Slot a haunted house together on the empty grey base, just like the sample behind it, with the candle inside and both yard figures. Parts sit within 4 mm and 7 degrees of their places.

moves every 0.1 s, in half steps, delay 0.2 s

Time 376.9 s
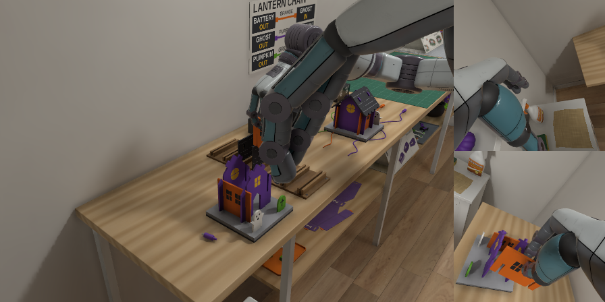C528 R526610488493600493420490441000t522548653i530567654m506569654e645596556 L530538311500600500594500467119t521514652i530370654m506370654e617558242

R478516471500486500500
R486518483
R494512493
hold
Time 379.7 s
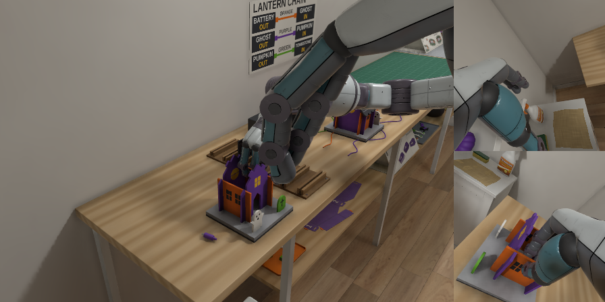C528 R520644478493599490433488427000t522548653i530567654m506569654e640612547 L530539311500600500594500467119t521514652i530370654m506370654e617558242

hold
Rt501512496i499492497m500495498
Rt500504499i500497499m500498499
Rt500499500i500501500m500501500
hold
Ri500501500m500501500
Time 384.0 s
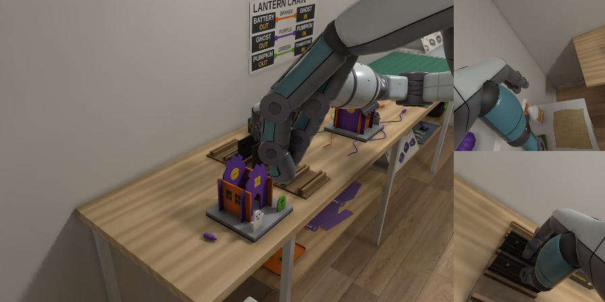C528 R528642530493600505427491568018t521539653i530577654m505577654e656609556 L530539311500600500594500467119t521514652i530370654m506370654e617558242

hold
R500500500
hold
Rt500501500i500499500m500499500
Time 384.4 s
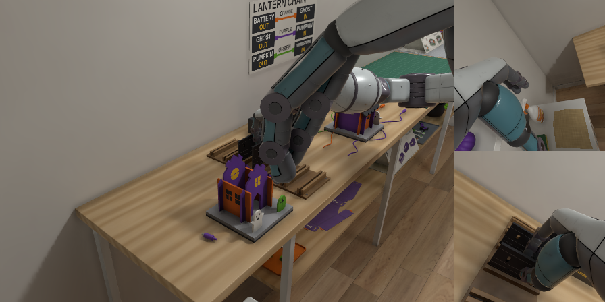C528 R529646531493600505427491567018t521539653i530577654m505577654e658610557 L530539311500600500594500467119t521514652i530370654m506370654e617558242

R500500500t500504500i500496500m500495500
Ri500496500
Rt500504500i500495500m500495500
Rt500503500i500495500m500495500
Rt500503500i500495500m500495500
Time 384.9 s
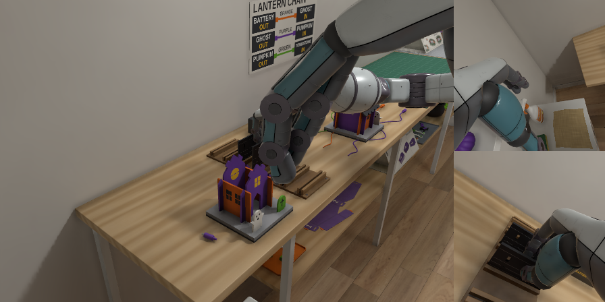C528 R529646531493600505427491567010t521543653i530573655m505572654e658610557 L530539311500600500594500467119t521514652i530370654m506370654e617558242

Rt500503500i500495500m500495500
Rt500503500i500495500m500495500
Rt500503499i500498499m500499499
Rt501510497i500495497m501498498
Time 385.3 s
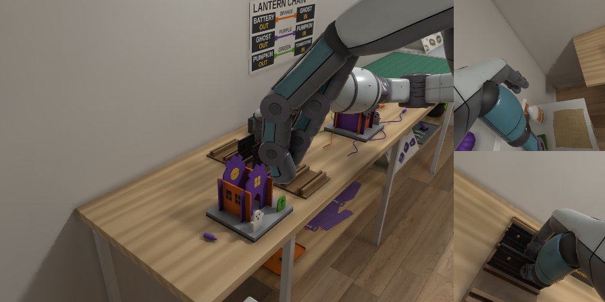C528 R529646531493600505427491567003t522545653i530568655m505568655e658610557 L530539311500600500594500467119t521514652i530370654m506370654e617558242

Rt502517494i499491496m501496497
Rt502517494i499490496m501494497
R500496500t502517494i499489496m500493497
R500478500
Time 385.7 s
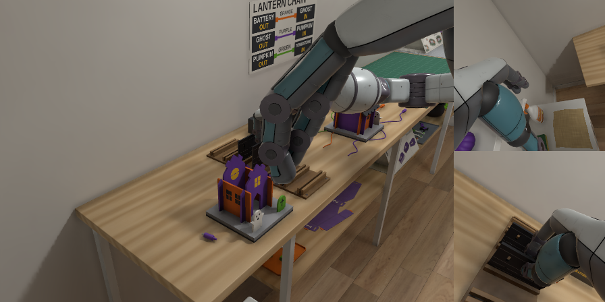C528 R529646531493600505427491567000t522547652i530567654m506568654e658610557 L530539311500600500594500467119t521514652i530370654m506370654e617558242

R500456500499502502500
R499432497497504501500
R499418493496508498500e475470502
R495414482492516499500e459472495
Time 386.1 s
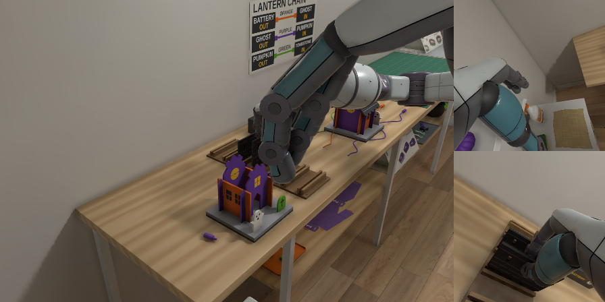C528 R529637531492600504428491568000t522547652i529567654m505567654e656608557 L530539311500600500594500467119t521514652i530370654m506370654e617558242

R494426469486526498500e446482483
R491442461481532498500e441492476
R490452463481532498500
R493464462482532496500
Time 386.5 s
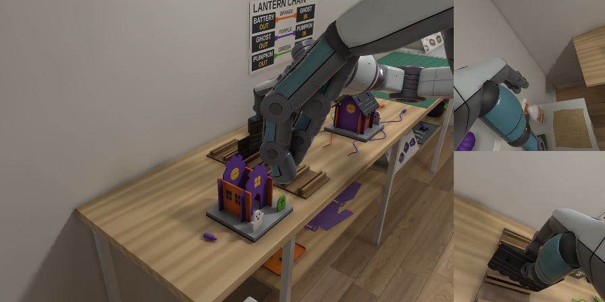C528 R528622526492600498438497578000t522547652i529567654m505567654e649604556 L531538311500600500594500467119t521514652i530370654m506370654e617558242

R493460462482532496500e445480476
R491462461482532496500e454456486
R491460461481532498500e459444493
R493464462481532498500e464444493
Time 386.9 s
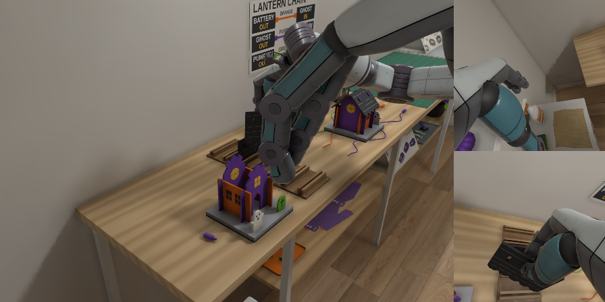C528 R526613516492598484461512592000t522547652i529567654m505567654e635599550 L530539311500600500594500467119t521514652i530370654m506370654e617558242

R493466462482532496500e465446491
R489468460481532498500e466446489
R486476457481532498500e466452487
R484482453481532498500e466458483
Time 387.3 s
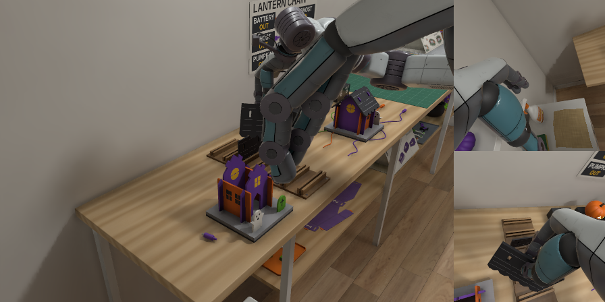C528 R524606508488596474482524596000t522547652i529567654m505567654e630590549 L530539311500600500594500467119t521514652i530370654m506370654e617558242

R479488449479530497500e464468477
R476496446479530497500e465472476
R475502443481532498500e467470476
R473502444481532498500e471462481
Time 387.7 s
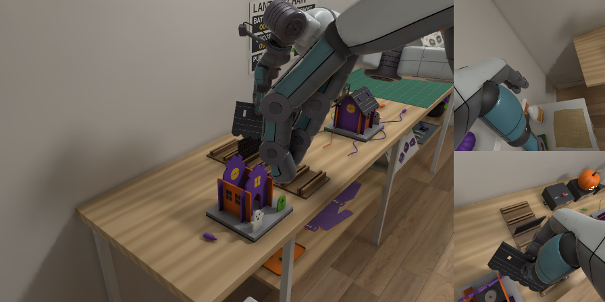C528 R520602497482591464505538592000t522547652i529567654m505567654e623581545 L530539311500600500594500467119t521514652i530370654m506370654e617558242

R473502444481530498500e470464478
R475502443481530498500e474460480
R473502442480532500500e478456481
R473504442481532498500e477460479
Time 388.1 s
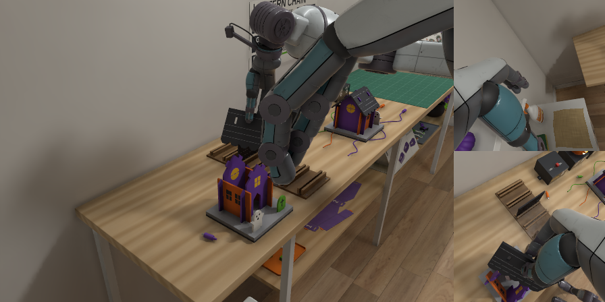C528 R513603482473586456530551581000t522547652i529567654m505567654e614572539 L530539311500600500594500467119t521514652i530370654m506370654e617558242

R473508442481530498500e473480473
R473524442481530498500e476510474
R474542445483528499500
R481562463489518500500
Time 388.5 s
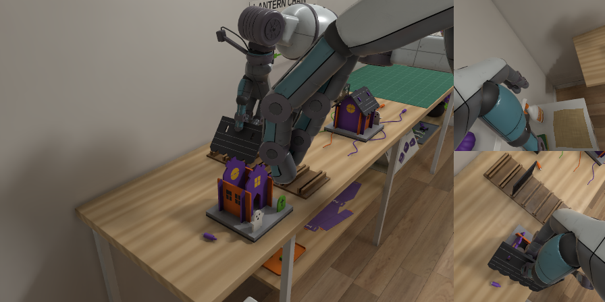C528 R507605469463580453549560563000t522547652i529567654m505567654e608568533 L531538311500600500594500467119t521514652i530370654m506370654e617558242

R488568482
R499566497
R506554505499500502500
R512538512
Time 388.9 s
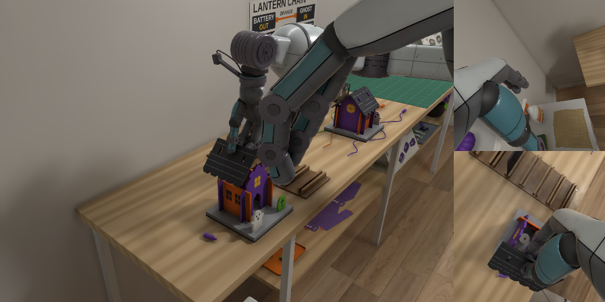C528 R504619464459578452554563556000t522547652i529567654m505567654e607577530 L530539311500600500594500467119t521514652i530370654m506370654e617558242

R513524515e515506515
R507512508
Rt501516494
R500500500
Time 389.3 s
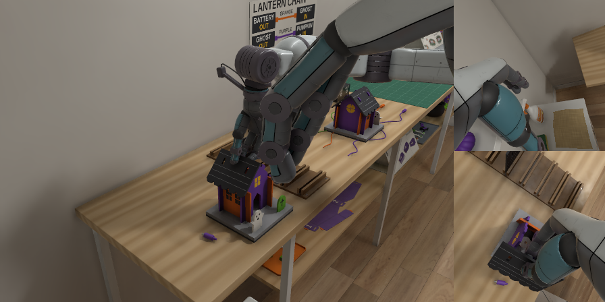C528 R506625466458577452554564556000t522547652i529567654m505567654e609579533 L530538311500600500594500467119t521514652i530370654m506370654e617558242

hold
hold
hold
R502502501501498503500
R505506502502496505500
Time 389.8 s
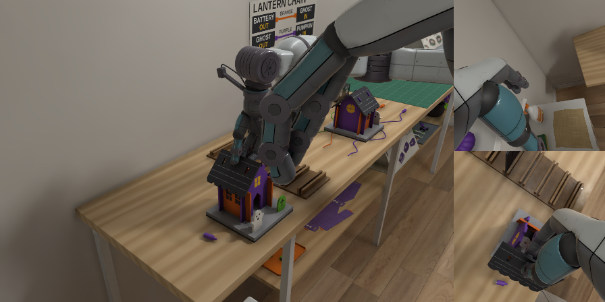C528 R506625466459577452554563556000t521547652i529567654m505567654e609579533 L530539311500600500594500467119t521514652i530370654m506370654e617558242

R506508505502496505500
R506506505
R505506504
R503506503
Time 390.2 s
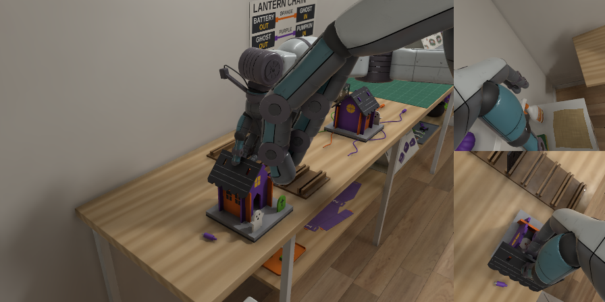C528 R507626466457577452551564558000t521547652i529567654m505567654e611580535 L530539311500600500594500467119t521514652i530370654m506370654e617558242

R501504503
R501502503
R503502503
R503504503
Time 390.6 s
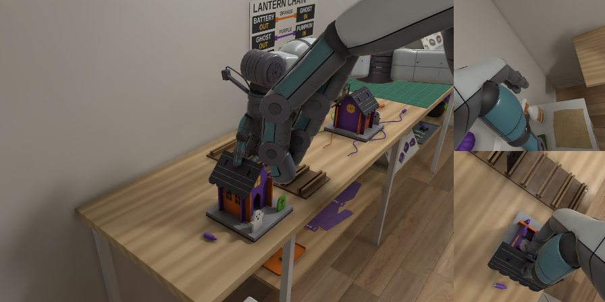C528 R508628467457576452550564558000t521547652i529567654m505567654e612581536 L530539311500600500594500467119t521514652i530370654m506370654e617558242

R503504503
R503504503
R505504504
R505506504
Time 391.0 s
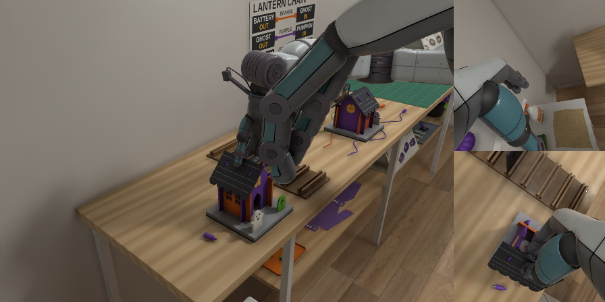C528 R508628468457576452550564558000t521547652i529567654m505567654e613581536 L530539311500600500594500467119t521514652i530370654m506370654e617558242

R503504503
R502502501
hold
hold
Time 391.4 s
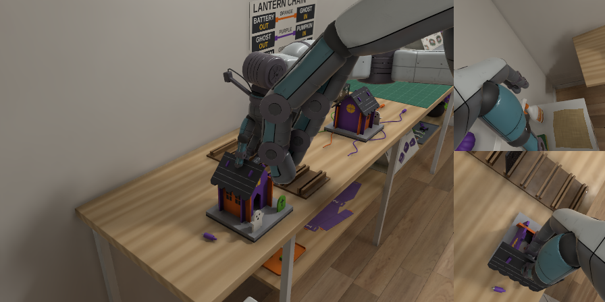C528 R509629469457576452550564558000t521547652i529566654m505567654e613582537 L530539311500600500594500467119t521514652i530370654m506370654e617558242

hold
Rt500509497i500495498m500497498
Rt500501500i500501500m500500501
Rt500499500m500501500
Ri500501500
Rm500501500
Rt500500499i500501500m500502500
Rt500496500i500505500m500505500
Rt500490500i500510500m500510500
Rt500489500i500511500m500511500
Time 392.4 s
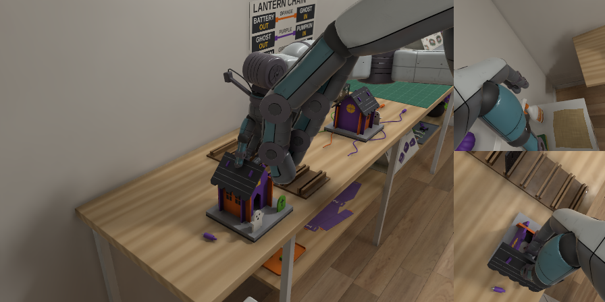C528 R509629469457576452550564558005t521544653i529568654m505569655e613582537 L530539311500600500594500467119t521514652i530370654m506370654e617558242

Rt500494500
Rt500499500
Ri500502500
R506492507
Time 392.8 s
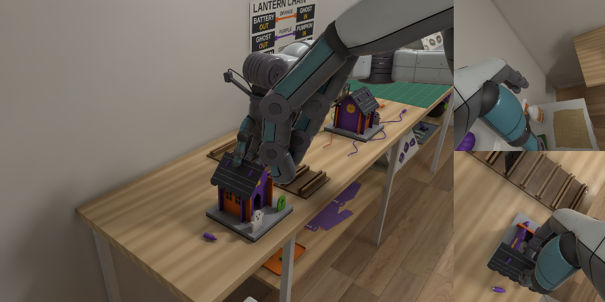C528 R509629469457576452550564558027t521534653i529580654m505581654e613582537 L530539311500600500594500467119t521514652i530370654m506370654e617558242

R514476517
R523458532502496501500
R528446545505490498500
R525452557510482493500
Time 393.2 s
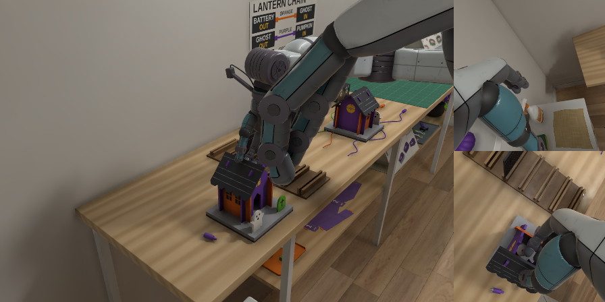C528 R512625472458577452549564559027t521534653i529581654m505581654e616580540 L530539311500600500594500467119t521514652i530370654m506370654e617558242

R513470559515474491500e511462514
R502486555519470491500e504464506
R498490549519468491500e499470502
R497494547519468491500e498476499
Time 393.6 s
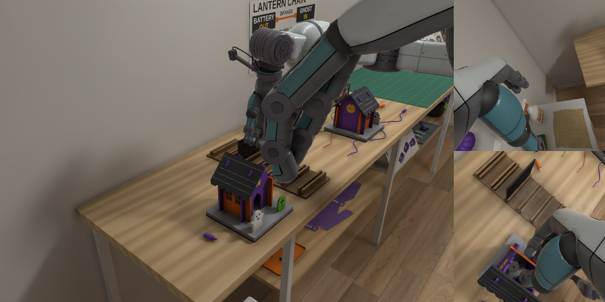C528 R516618484468582453542557571027t521534653i529581654m505581654e619574543 L531538311500600500594500467119t521514652i530370654m506370654e617558242

R498496549519468491500e498478499
R498494548519468491500e500464500
R498498548518468493500e500450500
R497494547518468493500e504456502
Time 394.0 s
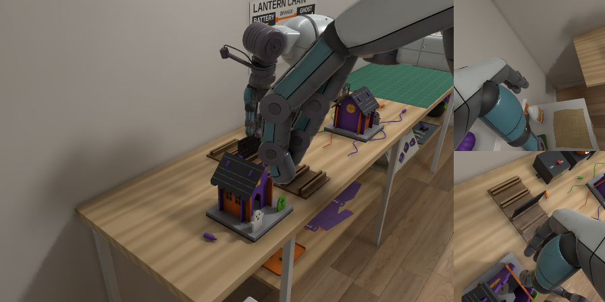C528 R516617495485590459526544586027t521534653i529581654m505581654e619568543 L530539311500600500594500467119t521514652i530370654m506370654e617558242

R497498547518470493500e502472501
R496504542521470492500
R495502541521468492500
R495506540518468493500
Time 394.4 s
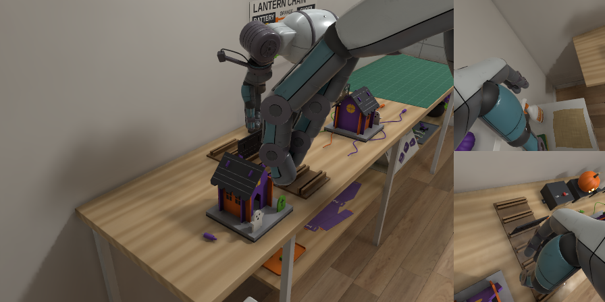C528 R516617505499595470506530595027t521534653i529581654m505581654e619560544 L530539311500600500594500467119t521514652i530370654m506370654e617558242

R495510535518468493500
R494514532518468493500
R491514531518468493500
R491518529520470494500e499488497
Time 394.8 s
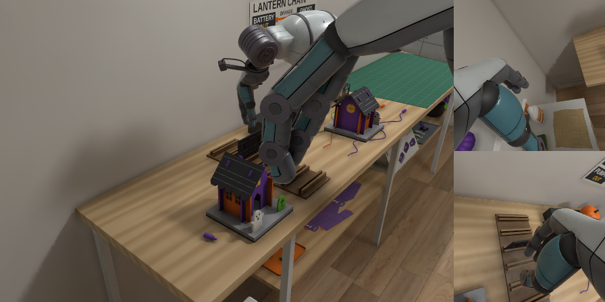C528 R515619514511598485483517597027t521534653i529581654m505581654e619557543 L530539311500600500594500467119t521514652i530370654m506370654e617558242

R490520526520470494500
R490520526518468493500
R492524527519468491500
R492522527518468493500
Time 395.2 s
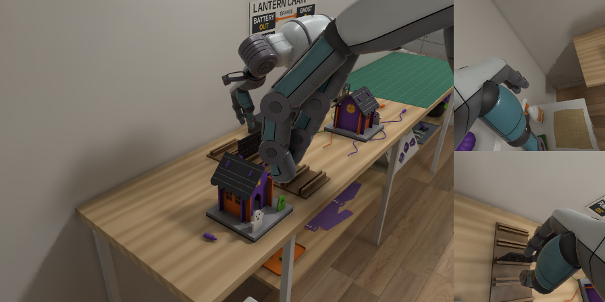C528 R513622521518598503461505592027t521534653i529581654m505581654e619555543 L530539311500600500594500467119t521514652i530370654m506370654e617558242

R492522527518468493500
R494528528518468493500
R495536526518468493500
R498550525516472494500
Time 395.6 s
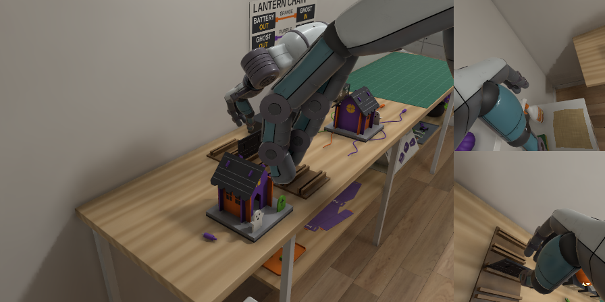C528 R512628529522595524437495578027t521534653i529581654m505581654e620556544 L530539311500600500594500467119t521514652i530370654m506370654e617558242

R500564524513478495500
R503570519508484497500
R504566511
R504550506
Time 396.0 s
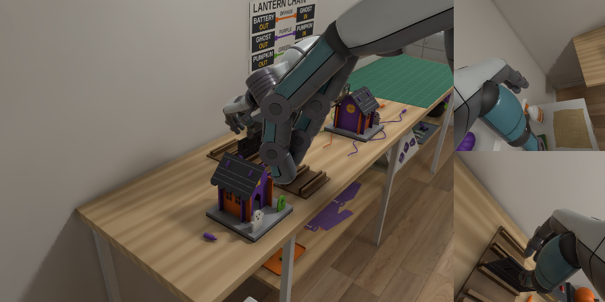C528 R512641534521591537424491565027t521534653i529581654m505581654e622562546 L530539311500600500594500467119t521514652i530370654m506370654e617558242

R503538503
R502522501
R500510500
hold
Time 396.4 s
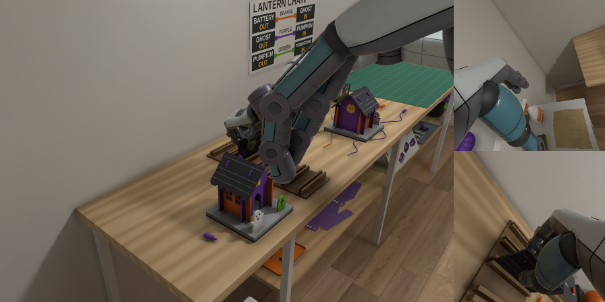C528 R512649535521591537424491564027t521534653i529581654m505581654e622566546 L530539311500600500594500467119t521514652i530370654m506370654e617558242

R500500500
hold
Rt500502500i500498500m501497500
Rt500504500i500497500m501495500
Ri500496500m500495500
Ri500496500m500495500
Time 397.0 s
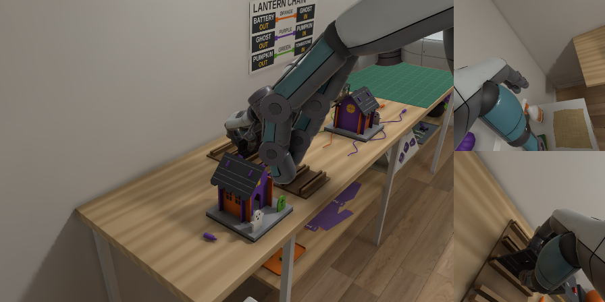C528 R512650535520591537424491564026t521535653i529581654m506580654e622567546 L530539311500600500594500467119t521514652i530370654m506370654e617558242

Rt500503500i500496500m500495500
Ri500496500m500495500
Rt500503500i500496500m500495500
Rt500503501i500496501m500495500
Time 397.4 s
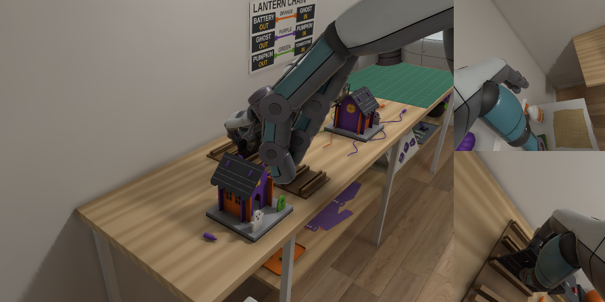C528 R512650535520591537424491564015t521539653i529575654m506573655e622567546 L530539311500600500594500467119t521514652i530370654m506370654e617558242

Ri500496501m500495500
Rt500504500i500495500m500495500
Rt500506500i500493499m500497500
Rt500505499i500496499m500499499
